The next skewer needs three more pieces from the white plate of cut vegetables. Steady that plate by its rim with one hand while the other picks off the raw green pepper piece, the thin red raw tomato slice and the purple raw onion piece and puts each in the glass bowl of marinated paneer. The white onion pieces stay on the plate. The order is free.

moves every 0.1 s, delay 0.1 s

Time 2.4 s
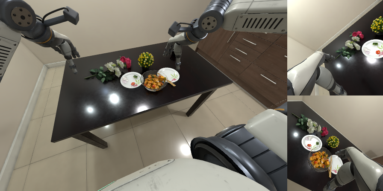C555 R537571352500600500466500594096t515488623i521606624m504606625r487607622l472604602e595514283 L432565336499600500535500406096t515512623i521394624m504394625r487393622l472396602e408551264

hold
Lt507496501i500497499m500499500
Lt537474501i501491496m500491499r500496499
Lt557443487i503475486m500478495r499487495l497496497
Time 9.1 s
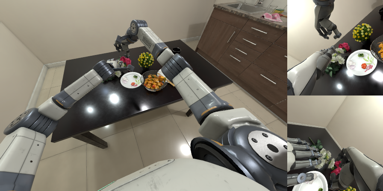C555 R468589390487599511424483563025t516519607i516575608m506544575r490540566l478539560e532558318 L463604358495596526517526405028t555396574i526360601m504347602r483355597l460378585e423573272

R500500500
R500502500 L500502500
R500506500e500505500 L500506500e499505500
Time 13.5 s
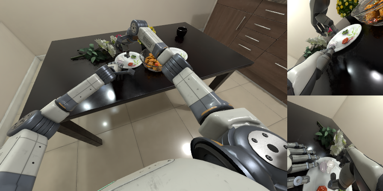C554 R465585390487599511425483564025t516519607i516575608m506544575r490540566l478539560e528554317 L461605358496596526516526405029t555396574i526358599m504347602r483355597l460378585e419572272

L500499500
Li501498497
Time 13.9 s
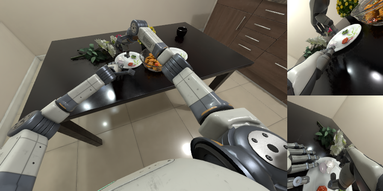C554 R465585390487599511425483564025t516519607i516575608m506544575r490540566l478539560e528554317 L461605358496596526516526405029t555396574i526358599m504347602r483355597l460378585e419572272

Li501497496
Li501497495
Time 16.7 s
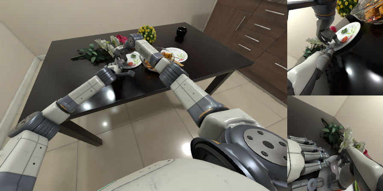C554 R461598387487598511425483563026t516518606i516576608m506544575r490540566l478539560e527561315 L461606358496596527516527405030t555396574i527357598m504347602r483355597l460378585e420573272

Li500503501
L500502500i500502500
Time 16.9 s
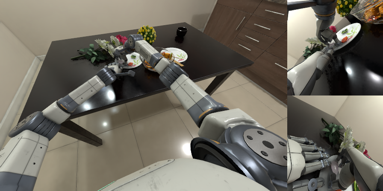C553 R464596388487599511424483563026t516518606i516576608m506544575r490540566l478539560e530560316 L464606359495596526516527405030t555396574i527356595m504347602r483355597l460378585e423572272

hold
Li500502502
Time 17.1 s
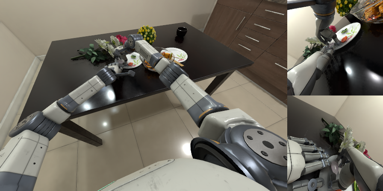C554 R464596388487599511424483563026t516518606i516576608m506544575r490540566l478539560e530560316 L464606359495596526516526405030t555396574i527356594m504347602r483355597l460378585e423572272

hold
Li500503504
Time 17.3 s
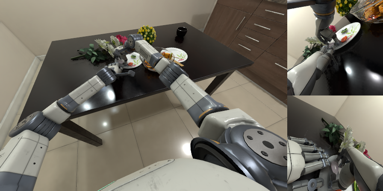C554 R464596388487599511424483563026t516518606i516576608m506544575r490540566l478539560e530560316 L464606359495596526516526405030t555396574i527356593m504347602r483355597l460378585e423572272

R500505501499501499500
R500506501497501497500 Li500503505
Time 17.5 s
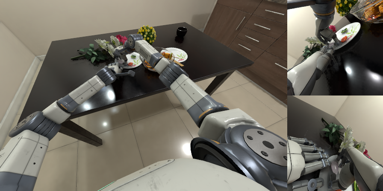C554 R464596388487599511424483563026t516518606i516576608m506544575r490540566l478539560e530560316 L464606359495596526516526405030t555396574i527356594m504347602r483355597l460378585e423572272

R500506501497500497500t501500500
hold
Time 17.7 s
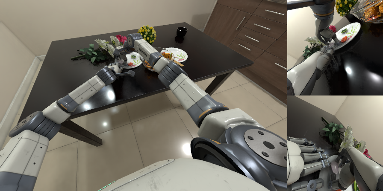C554 R464597388490599509424486564026t516518606i516575607m506544575r490540566l478539560e527558316 L464606359495596526516526405030t555396574i527356594m504347602r483355597l460378585e423572272

Li499504505
hold
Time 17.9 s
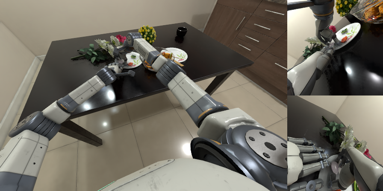C553 R464597388490599508424487564026t517518606i516575607m506544575r490540566l478539560e527557316 L464606359495596526516527405030t555396574i527356595m504347602r483355597l460378585e423572272

hold
Rt500502500i500499501 Li500504505
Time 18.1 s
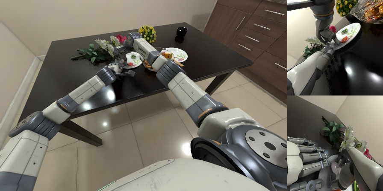C553 R464597388490599509424487564025t517518606i516575607m506544575r490540566l478539560e527557316 L464605359495596526516527405030t555396574i527356596m504347602r483355597l460378585e423572272

Rt500505500i500496501
Li500504505
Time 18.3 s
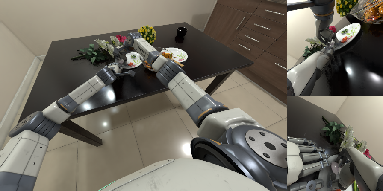C553 R464597388490599509424487564024t516519606i516574607m506544575r490540566l478539560e527557316 L464605359495596527516527405030t555396574i527356596m504347602r483355597l460378585e423572272

Ri500501500
Ri500503500
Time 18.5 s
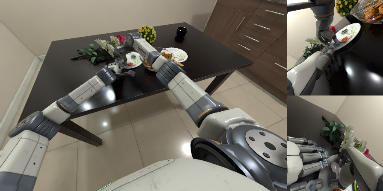C554 R461598388490599509425487564020t516522606i517571607m506544575r490540566l478539560e524559315 L461606358496596527516527405030t555396574i527356596m504347602r483355597l460378585e420573272

hold
Rt501503501
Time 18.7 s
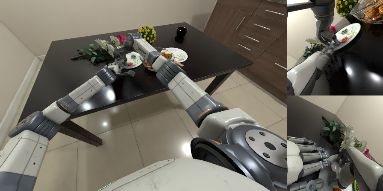C554 R464597388490599508424487564020t516524606i517573607m506544575r490540566l478539560e527558316 L464605359495596527516527405030t555396574i527356597m504347602r483355597l460378585e423572272

hold
Rt501503501
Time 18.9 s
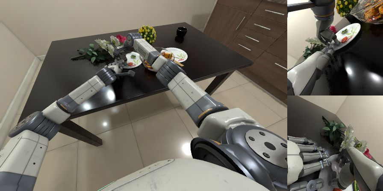C554 R464597388490599508424487564019t516525606i517574607m506544575r490540566l478539560e527558316 L464605359495596527516527405030t555396574i527356597m504347602r483355597l460378585e423572272

hold
hold
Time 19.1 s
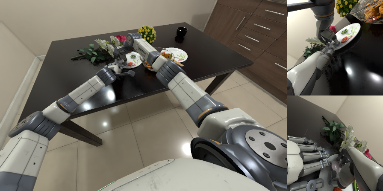C554 R464597388490599508424487564017t517526606i517574607m506544575r490540566l478539560e527558316 L464605359495596527516527405030t555396574i527356597m504347602r483355597l460378585e423572272

Rt500499500 Li500504505
Ri500498500m500500499r500500499l501500499
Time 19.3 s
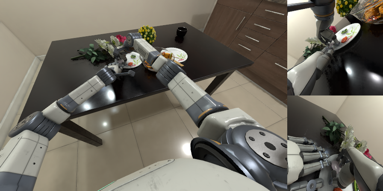C554 R464597388490599508424487564017t517526606i517574607m506544575r490540566l478539560e527557316 L464605359495596527516527405030t555396574i527356596m504347602r483355597l460378585e423572272

Rt500501499i500496500m500500497r500500497l501500497
Li500503503
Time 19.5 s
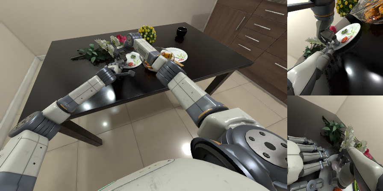C554 R461598387490599508424487564017t517526606i517573607m506544574r490540566l479539559e524559315 L461606358496596527516527405030t555396574i527356597m504347602r483355597l460378585e419573272

Ri500497500m500500497r500500497l501500497 Li500503504
Rt501502500m500500497r500500497 Li500503503
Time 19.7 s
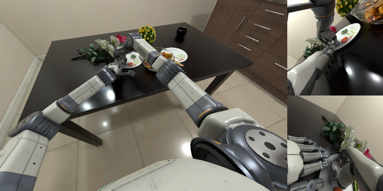C554 R461598387490599508424487564015t517527605i517570607m506544572r490540564l479539557e524559315 L461606358496596527516527405030t555396574i527356597m504347602r483355597l460378585e420573272

Ri500498500m500500497r500500497l500500498 Li500504505
Rt501503500m500500497r500500497l500500498 Li500505505
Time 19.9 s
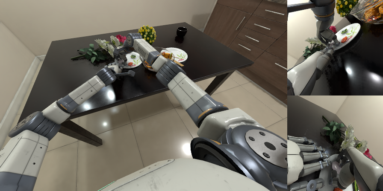C554 R461598387490599508424487564015t517527605i517570607m506544570r490540562l479539556e524559315 L461606358496596527516527405030t555396574i527356597m504347602r483355597l460378585e420573272

Ri500498500m500500497r500500497l500500498
R500500500m500500497r500501498l500501498 Li500506505
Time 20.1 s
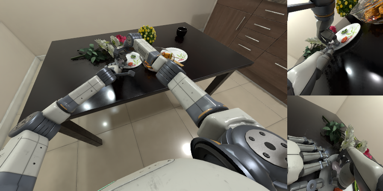C554 R461598387490599508424487564014t517527605i517570607m506544568r490540560l479539555e524559315 L461606358496596527516527405030t555396574i527356597m504347602r483355597l460378585e419573272

R500497500i500497500m500500497 Li500504504
R503488500m500501498r499501499l500501499
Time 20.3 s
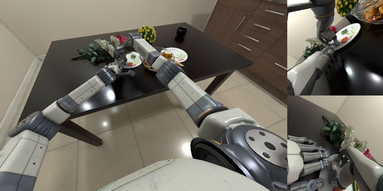C554 R461598387491599508424488564014t517527606i517570607m506544566r491541559l479540553e524559315 L460606358496596527516527405030t555396574i527357597m504347602r483355597l460378585e419573272

R507477499t500502500i500499500m500501500r499501499 Li500504505
R514466498500499500500i500499500m500500502r500501501l500500501 Li500504505
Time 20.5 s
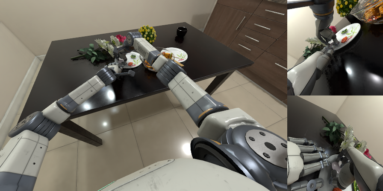C554 R462595387490599508424487564013t517528606i517568607m506545565r490541558l479540553e526558316 L460606358496596527516527405030t555396574i527356596m504347602r483355597l460378585e420573271

R518458496500498499500
R526455495501497497500t500502499m500499502r500500502
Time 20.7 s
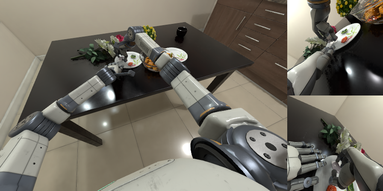C554 R465587387491599508424487564013t517528606i517568607m506544566r490542559l478540553e530555317 L460606358496596527516527405030t555396574i527356597m504347602r483355597l460378585e419573272

R532461493502495495500i500498499
R540473492502493495500t501503499 Li500504504
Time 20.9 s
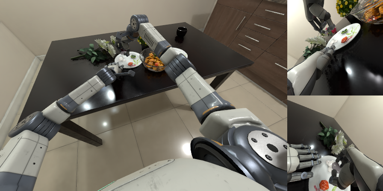C554 R471577385493599510422488562012t517529606i517568608m506544567r490542560l478540554e535553318 L461606358496596527516527405030t555396574i527356597m504347602r483355597l460378585e420573272

R547484491501492494500i501497499m500500499r500500499
R552497490501492493500m500501498r500501498l500501499e541504497
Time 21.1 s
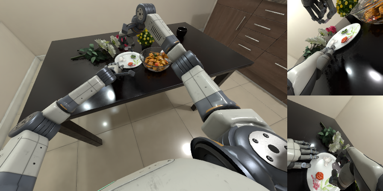C554 R481572384496599511419490557012t517529606i517568607m506544567r490541560l478540554e543553318 L461606358496596527516527405030t555396574i527356597m504347602r483355597l460378585e420573272

R552508489502492493500e544508494
R547520490502492494500
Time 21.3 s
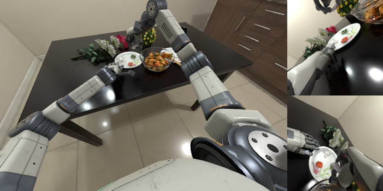C554 R492572381501599513415494552012t518529606i518568607m506544566r490542559l478541553e553555317 L461606358496596527516527405030t555396574i527356597m504347602r483355597l460378585e420573271

R541528492501493495500i500497499m500500499r500500499l501500499
R532529494500494495500 Li500504505
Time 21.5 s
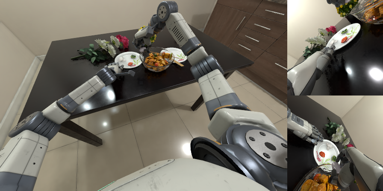C554 R505575380504599515412496547012t518529606i518568607m506545565r490542558l478541553e564557315 L464605359496596527516527405030t555396574i527356596m504347602r483355597l460378585e423572272

R520523496500496497500t500502499i500498499
R510514498500498498500m500500501r500500501l500500501 Li500505505
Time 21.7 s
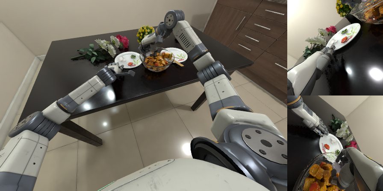C554 R510586378506599515410499543012t518529606i517568607m506545565r490542558l479541552e566564313 L462610358496596527516527405030t555396574i527356597m504347602r483355597l460378585e422576271

Rm500500502l500499502 Li500504504
R500501500t500502500r500499502 Li500504504
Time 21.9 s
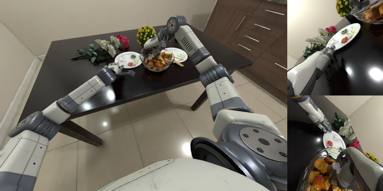C554 R513583379507598516409500542012t518529606i517568607m506545565r490542558l479541553e568560313 L464605359496596527516527405030t555396574i527357597m504347602r483355597l460378585e423572272

Rm500499502
hold
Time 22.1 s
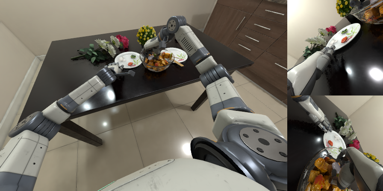C554 R513583379507598516409500542012t518529606i517568607m506544567r490542559l478540554e568560313 L464606359496596527516527405030t555396574i527356597m504347602r483355597l460378585e423572272

hold
Li500505505
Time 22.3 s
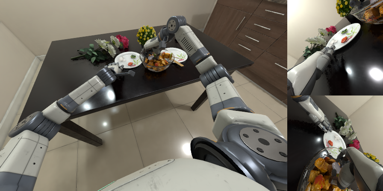C554 R513583379507599516409500542012t518529606i517568607m506544568r490541560l478540554e568560313 L464606359496596527516527405030t555396574i527356596m504347602r483355597l460378585e423572272

hold
hold
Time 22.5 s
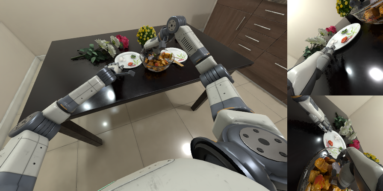C554 R513583379507599516409500542012t518529606i517568607m506543568r490541560l478540554e568560313 L464606359496596527516527405030t555396574i527357597m504347602r483355597l460378585e423572272

R500501501
hold
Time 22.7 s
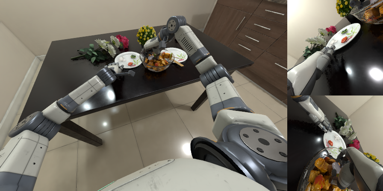C554 R513583379507599516409500542012t518529606i517568607m506543568r490541560l478540554e568560313 L464605359496596527516527405030t555396574i527357597m504347602r483355597l460378585e423572272

hold
Li500505506
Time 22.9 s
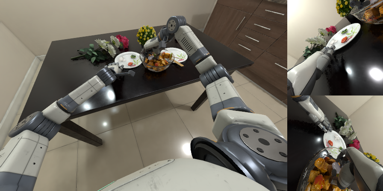C554 R513583379507599515409500542012t518529606i517568607m506543568r490541560l478540554e568560313 L464605359495596527516527405030t555396574i527357597m504347602r483355597l460378585e423572272

hold
hold
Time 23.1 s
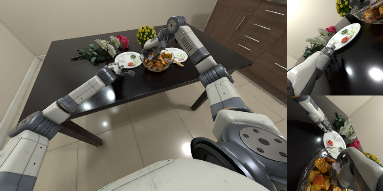C554 R513583379507599516409500542012t518529606i517568607m506543568r490541560l478540554e568560313 L464605359495596527516527405030t555396574i527357597m504347602r483355597l460378585e423572272

Rt500501500i500499500 Li500505505
R500499500t500500499i500499500
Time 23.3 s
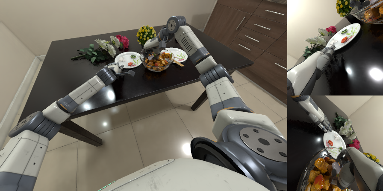C554 R513583379507599516409500542012t518529606i517568607m506543568r490541560l478540554e568560313 L464605359496596527516527405030t555396574i527357597m504347602r483355597l460378585e423572272

R500498500t500498500i500502500
R500495500t500495501i500505500
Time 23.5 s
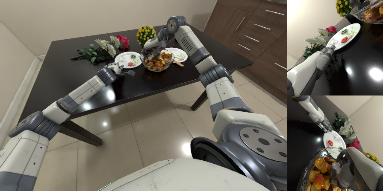C554 R513583379507599515409500542012t518528606i517568607m506543568r490541560l478540554e568560313 L464605359496596527516527405030t555396574i527357597m504347602r483355597l460378585e423572272

R498489501t499493501i499506500m500500502r500500502l500500501
R494484501500501500500t499494500i499503500m500500504l500500502
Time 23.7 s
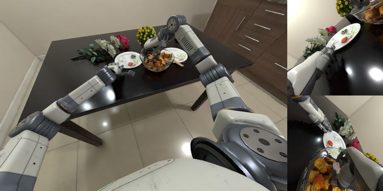C554 R513582379507599516409500542017t517525607i517572607m506543568r490541560l478540554e568559314 L464605359496596527516527405030t555396574i527357597m504347602r483355597l460378585e423572272

R484484502m500500505r500500503l500500503
R472486504499501501500m500500504
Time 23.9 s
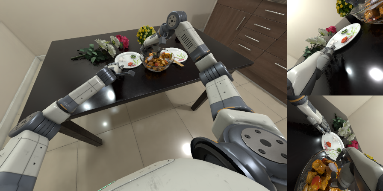C554 R511578379507599516410500543022t517522607i516574607m506543571r490541562l478540556e565557315 L464605359495596527516527405030t555396574i527357597m504347602r483355597l460378585e423572272

R461490506499502501500t500499500r500500502
R455496507499503500500r500500502l500500502
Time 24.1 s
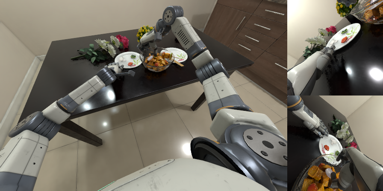C554 R504575380507599514410500544022t517521606i516574607m506543573r490541563l478540557e558555317 L464605359495596527516527405030t555396574i527357597m504347602r483355597l460378585e423572272

R453502507499503500500m500500501
R455507506500502501500r500500502
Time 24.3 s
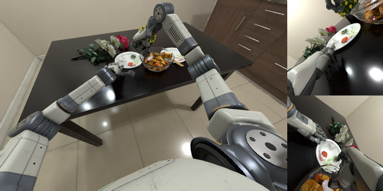C554 R494575381507599513411500546023t517520607i516574607m506543574r490541564l478540558e549553319 L464605359495596527516527405030t555396574i527357597m504347602r483355597l460378585e423572272

R465513505500502501500r500499501l501499501
R475518504500502501500r500499501
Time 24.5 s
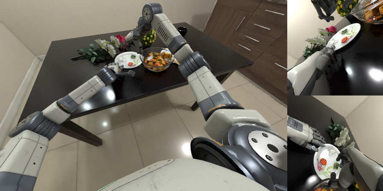C554 R485577383507599513412500547023t517520607i516574607m506543574r490541565l478540559e542552319 L464605359495596527516527405030t555396574i527357597m504347602r483355597l460378585e423572272

R487519502 Li499504505
R494519501
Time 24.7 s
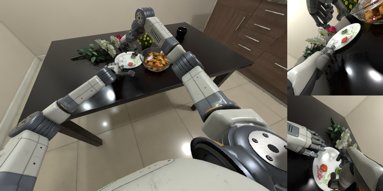C554 R480581383507599512412500548023t517520607i516574607m506543574r490540566l479539560e540554319 L464605359495596527516527405030t555396574i527357597m504347602r483355597l460378585e423572272

R498512501500501500500
Li500504505
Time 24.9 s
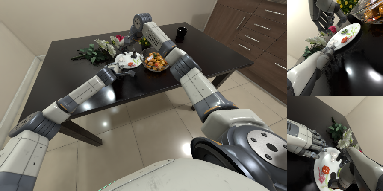C554 R479584383507599512413500549023t517520607i516574607m506543574r490540566l479539560e539555319 L464605359495596527516527405030t555396574i526356597m504347602r483355597l460378585e423572272

Li500504504
Li500505506
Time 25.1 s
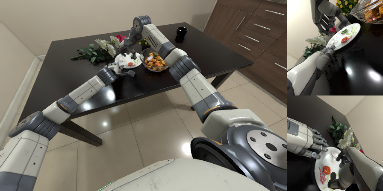C554 R479585383507599512413500549023t517520607i516574607m506543574r490540566l479539560e539555319 L464605359496596527516527405030t555396574i527356597m504347602r483355597l460378585e423572272

R501501500500499500500 Li500506506
R502505501501498500500 Li500505505
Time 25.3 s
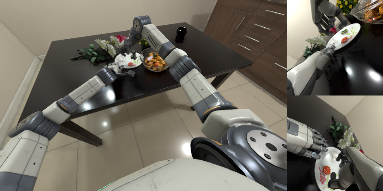C554 R479585383507599512413500549023t517520607i516574607m506543574r490540566l479539560e540555319 L464605359496596527516527405030t555396574i527356597m504347602r483355597l460378585e423572272

R502510502502496499500 Li500506506
R503515502502493499500 L500502499i500504504
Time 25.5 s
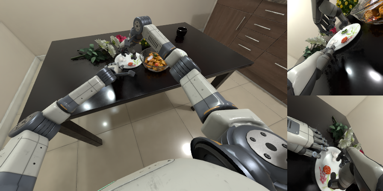C554 R480586384507599514412500547023t517520607i516574607m506543574r490540566l479539560e540556319 L464605359496596527516527405030t555396574i527357597m504347602r483355597l460378585e423572272

R503518502502492499500 L500502499
R502518502502494499500
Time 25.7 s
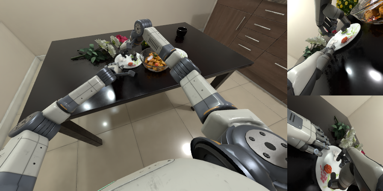C554 R480590384507599515409500542023t517520607i516574607m506543574r490540566l479539560e540558318 L464605358496596527516527405030t555396574i527357597m504347602r483355597l460378585e423572272

R501516501502496499500 L499502500
R501512500
